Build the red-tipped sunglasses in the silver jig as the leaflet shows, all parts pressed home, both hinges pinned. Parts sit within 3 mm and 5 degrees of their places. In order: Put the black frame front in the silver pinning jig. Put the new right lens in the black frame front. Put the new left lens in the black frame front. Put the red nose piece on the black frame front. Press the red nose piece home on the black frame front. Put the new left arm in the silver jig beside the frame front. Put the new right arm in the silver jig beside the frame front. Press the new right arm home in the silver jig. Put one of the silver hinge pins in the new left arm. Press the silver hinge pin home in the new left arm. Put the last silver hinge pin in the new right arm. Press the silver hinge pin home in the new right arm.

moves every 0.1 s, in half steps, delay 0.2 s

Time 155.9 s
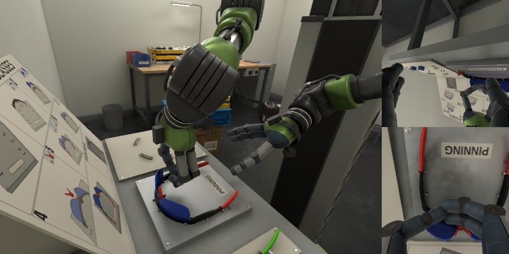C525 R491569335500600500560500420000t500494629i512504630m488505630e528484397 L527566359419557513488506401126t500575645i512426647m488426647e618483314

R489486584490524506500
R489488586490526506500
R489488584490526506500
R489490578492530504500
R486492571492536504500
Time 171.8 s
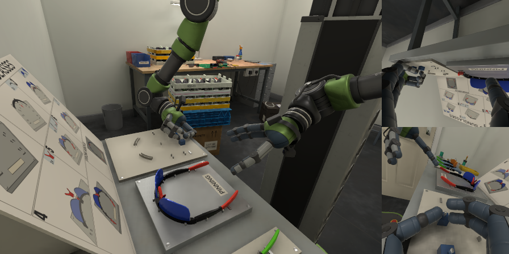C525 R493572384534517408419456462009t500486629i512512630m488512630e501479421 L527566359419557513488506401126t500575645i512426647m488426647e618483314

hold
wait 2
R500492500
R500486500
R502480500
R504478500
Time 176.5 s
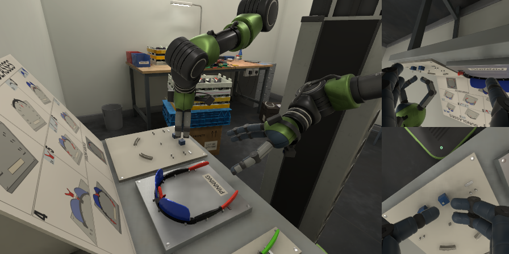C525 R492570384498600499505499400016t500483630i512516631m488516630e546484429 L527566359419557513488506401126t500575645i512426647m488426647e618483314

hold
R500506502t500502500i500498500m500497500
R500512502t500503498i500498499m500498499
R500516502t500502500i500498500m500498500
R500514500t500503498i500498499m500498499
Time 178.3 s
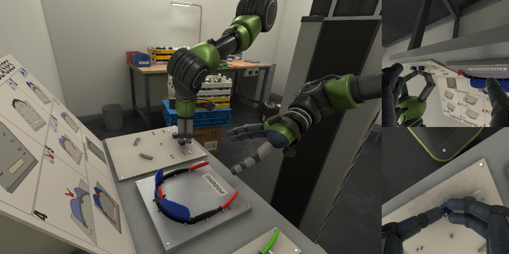C525 R493574385500600500507500400005t500488629i512510630m488511630e546484428 L527566359419557513488506401126t500575645i512426647m488426647e618483314

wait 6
R500500498
hold
hold
R502498500
hold
hold
hold
hold
R500500502
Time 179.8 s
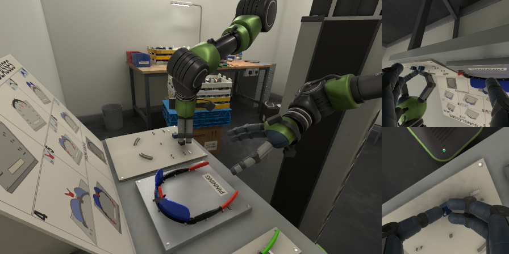C525 R493574385500600500507500400006t500488630i512511630m488511630e545484428 L527566359419557513488506401126t500575645i512426647m488426647e618483314

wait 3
Rt500504500i500496500m500496500
Rt500505500i500495500
Rt500505500m500495500
Rt500501500i500499500m500500501
Rt500501499m500499500
Rt500501499i500499500
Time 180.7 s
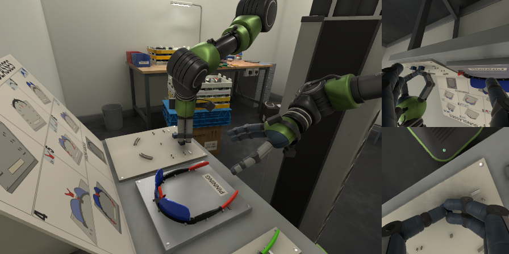C525 R493574385500600500507500400000t500492630i512507630m488507631e545484428 L527566359419557513488506401126t500575645i512426647m488426647e618483314

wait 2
Ri500501500
Rt500499500i500501500m500501500
Rt500498500i500502500m500502500
Rt500497500i500504500m500503500
Rt500497500m500503500
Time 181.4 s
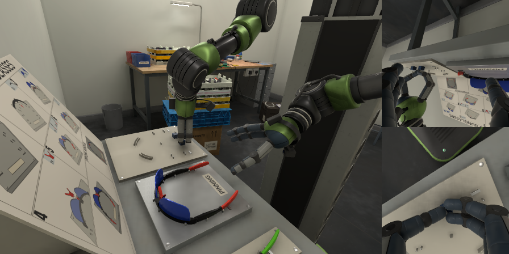C525 R493574385500600500507500400000t500492629i512507630m488508631e545484428 L527566359419557513488506401126t500575645i512426647m488426647e618483314

Rt500497500i500503500
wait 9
R502500500
hold
hold
R502498500
hold
hold
hold
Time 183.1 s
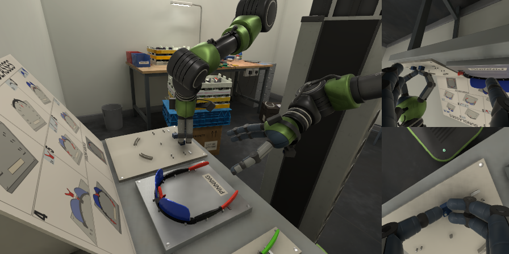C525 R494574385500600500507500400006t500488629i512511630m488511631e545484428 L527566359419557513488506401126t500575645i512426647m488426647e618483314

R500500500
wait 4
Rt500505500i500495500m500495500
hold
Rt500505500i500495500m500495500
Rt500501499i500499499m500499499
hold
Ri500501500
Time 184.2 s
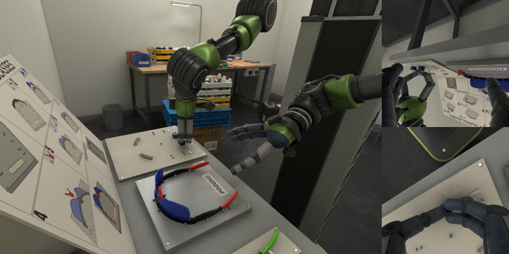C525 R493574385500600500507500400000t500492629i512507631m488507631e545484428 L527566359419557513488506401126t500575645i512426647m488426647e618483314

Rt500501500i500500501m500498499
Rm500498500
Ri500499500
hold
hold
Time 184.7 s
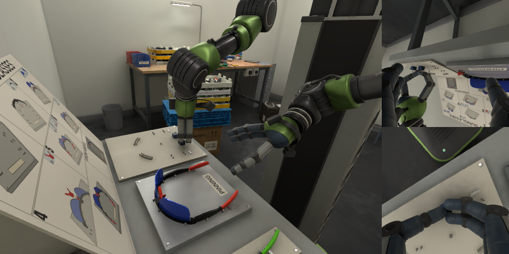C525 R493574385500600500507500400000t500492629i512507631m488506630e545484428 L527566359419557513488506401126t500575645i512426647m488426647e618483314

hold
R502496502
R500494502
hold
R500496500
hold
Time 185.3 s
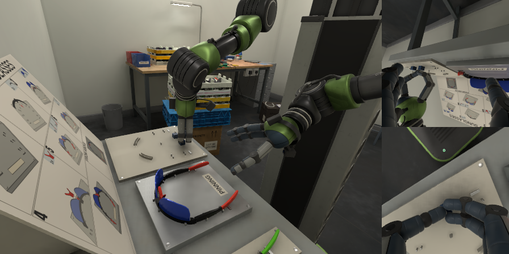C525 R494574385500600500507500400000t500492629i512506630m488506631e546484428 L527566359419557513488506401126t500575645i512426647m488426647e618483314

hold
hold
Rt500501499
Rt500502499
hold
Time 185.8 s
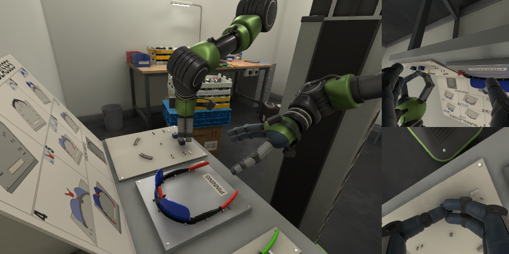C525 R493573385500600500507500400000t500493629i512506630m488506631e546484428 L527566359419557513488506401126t500575645i512426647m488426647e618483314

Rt500501500m500498499
hold
Ri500499500
hold
hold
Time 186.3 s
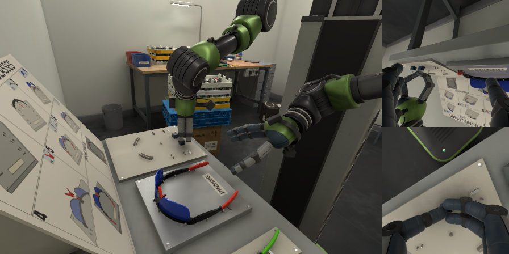C525 R493573385500600500507500400000t500493629i512506630m488506631e546484428 L527566359419557513488506401126t500575645i512426647m488426647e618483314

Rt500502499i500499499m500497498
hold
Ri500498499
hold
hold
Rt500503499m500496498
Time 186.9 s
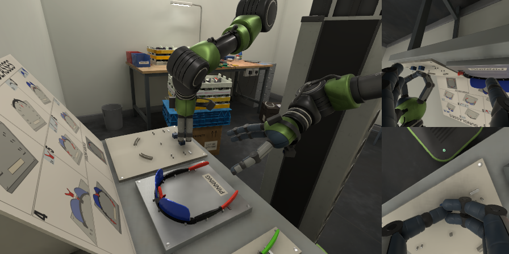C525 R493573385500600500507500400000t500494629i512505630m488506631e546484428 L527566359419557513488506401126t500575645i512426647m488426647e618483314

hold
Ri500498499
Rt500502499
hold
hold
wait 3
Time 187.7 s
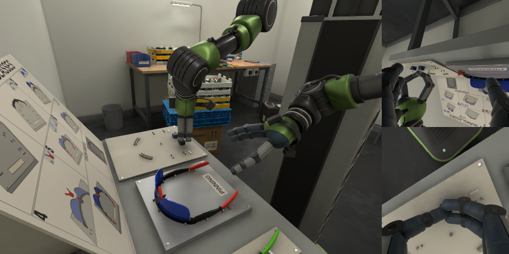C525 R493573385500600500507500400000t500495629i512504630m488506631e546484428 L527566359419557513488506401126t500575645i512426647m488426647e618483314

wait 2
R502498502
R502496502
R502494502
R502492502
R502486500t500503498
R502478500
R502472500
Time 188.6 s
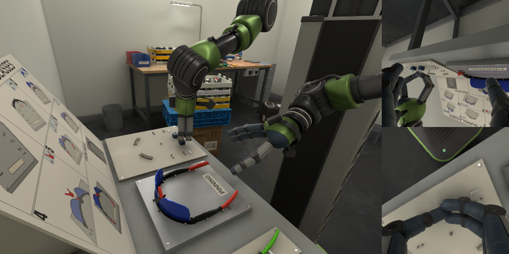C525 R494573385500600500507500400000t500495629i512504630m488506631e546484429 L527566359419557513488506401126t500575645i512426647m488426647e618483314

R500470502
R500480502
hold
Rt500504498i500497499m500495497
R502498500
